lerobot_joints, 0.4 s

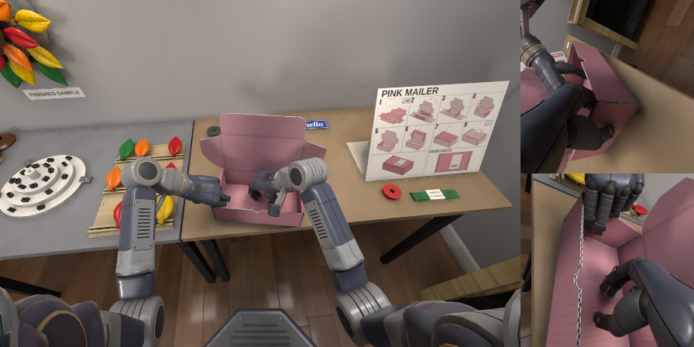R joints -5 19 -15 94 23 -80 -35, 473 -10 830, 5 -4 -100, 54 84 -1, 31, tips 15 24 125, 24 69 125, 6 69 126, -10 40 67, -21 39 60. L joints 24 17 -18 97 48 -98 -102, 459 139 846, 41 -8 -91, 19 98 0, 5, tips 14 -46 123, 23 -67 124, 6 -65 124, -10 -43 55, -22 -42 51. Torso joints 578. Base. Head 0 52. Camera 108 1 1432, 61 0 -79, 0 -100 0
{"right_j1.pos": -5.4, "right_j2.pos": 19.1, "right_j3.pos": -15.3, "right_j4.pos": 93.5, "right_j5.pos": 23.3, "right_j6.pos": -79.6, "right_j7.pos": -35.2, "right_grip.pos": 32, "right_thumb_x.pos": 14.7, "right_thumb_y.pos": 23.6, "right_thumb_z.pos": 124.7, "right_index_x.pos": 23.8, "right_index_y.pos": 69.4, "right_index_z.pos": 125.4, "right_middle_x.pos": 6.2, "right_middle_y.pos": 69.4, "right_middle_z.pos": 125.6, "right_ring_x.pos": -9.5, "right_ring_y.pos": 39.9, "right_ring_z.pos": 66.5, "right_little_x.pos": -20.9, "right_little_y.pos": 38.8, "right_little_z.pos": 60.0, "left_j1.pos": 24.1, "left_j2.pos": 16.7, "left_j3.pos": -17.8, "left_j4.pos": 97.3, "left_j5.pos": 48.1, "left_j6.pos": -97.9, "left_j7.pos": -102.2, "left_grip.pos": 6, "left_thumb_x.pos": 13.7, "left_thumb_y.pos": -45.6, "left_thumb_z.pos": 122.9, "left_index_x.pos": 22.6, "left_index_y.pos": -67.0, "left_index_z.pos": 124.3, "left_middle_x.pos": 6.2, "left_middle_y.pos": -64.9, "left_middle_z.pos": 124.2, "left_ring_x.pos": -10.1, "left_ring_y.pos": -43.0, "left_ring_z.pos": 55.4, "left_little_x.pos": -22.0, "left_little_y.pos": -41.6, "left_little_z.pos": 50.6, "t1.pos": 577.7, "forward.pos": 0.0, "left.pos": 0.0, "turn_left.pos": 0.0, "pan.pos": 0.1, "tilt.pos": 52.1}

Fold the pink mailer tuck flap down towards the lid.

{"right_j1.pos": -4.3, "right_j2.pos": 19.1, "right_j3.pos": -15.0, "right_j4.pos": 88.5, "right_j5.pos": 25.5, "right_j6.pos": -75.9, "right_j7.pos": -40.9, "right_grip.pos": 32, "right_thumb_x.pos": 14.8, "right_thumb_y.pos": 23.7, "right_thumb_z.pos": 124.8, "right_index_x.pos": 23.8, "right_index_y.pos": 68.7, "right_index_z.pos": 125.4, "right_middle_x.pos": 6.2, "right_middle_y.pos": 69.5, "right_middle_z.pos": 125.6, "right_ring_x.pos": -9.6, "right_ring_y.pos": 40.0, "right_ring_z.pos": 66.6, "right_little_x.pos": -20.7, "right_little_y.pos": 38.7, "right_little_z.pos": 60.0, "left_j1.pos": 24.0, "left_j2.pos": 16.9, "left_j3.pos": -17.9, "left_j4.pos": 96.8, "left_j5.pos": 48.2, "left_j6.pos": -98.0, "left_j7.pos": -102.5, "left_grip.pos": 1, "left_thumb_x.pos": 11.5, "left_thumb_y.pos": -56.3, "left_thumb_z.pos": 119.3, "left_index_x.pos": 23.6, "left_index_y.pos": -62.9, "left_index_z.pos": 123.8, "left_middle_x.pos": 5.5, "left_middle_y.pos": -55.9, "left_middle_z.pos": 120.4, "left_ring_x.pos": -10.3, "left_ring_y.pos": -43.0, "left_ring_z.pos": 55.3, "left_little_x.pos": -21.3, "left_little_y.pos": -40.8, "left_little_z.pos": 51.2, "t1.pos": 577.7, "forward.pos": 0.2, "left.pos": 0.2, "turn_left.pos": 0.0, "pan.pos": 0.1, "tilt.pos": 52.1}
